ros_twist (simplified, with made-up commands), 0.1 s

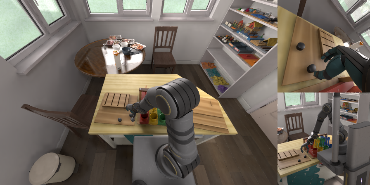R 362 220 77, 0 0 -100, 70 71 0, 41, tips 13 12 104, 18 66 105, 3 66 106. Base. Head 0 52. Camera 15 159 751, 62 0 -78, 0 -100 0

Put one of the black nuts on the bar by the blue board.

twist: {linear: {x: 0.007, y: 0.005, z: -0.118}, angular: {x: 0.00, y: 0.00, z: 0.00}}
gripper: {position: 0.041}
thumb: {thumb_x: 0.000, thumb_y: 0.000, thumb_z: 0.000}
index: {index_x: 0.000, index_y: 0.000, index_z: 0.000}
middle: {middle_x: 0.000, middle_y: 0.000, middle_z: 0.000}
cmd_vel: {linear: {x: 0.000, y: 0.000}, angular: {z: 0.00}}
head: {pan: 0.00, tilt: 0.00}
